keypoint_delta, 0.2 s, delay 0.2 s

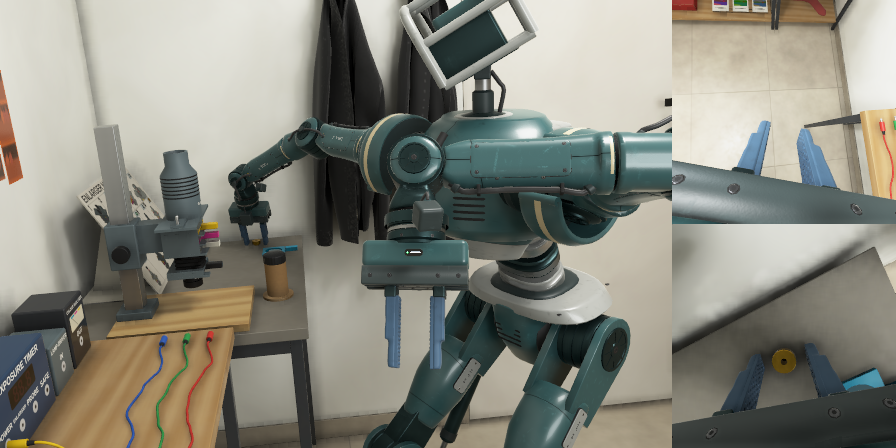R -276 548 1822, 5 97 25, 98 -1 -18, 47. L 59 324 614, -11 87 -48, -98 0 21, 32. Base. Camera 562, -2 27 96, 100 7 0

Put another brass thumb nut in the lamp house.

R500500500531500495469501506 L500500500500500500500500500 B500500500
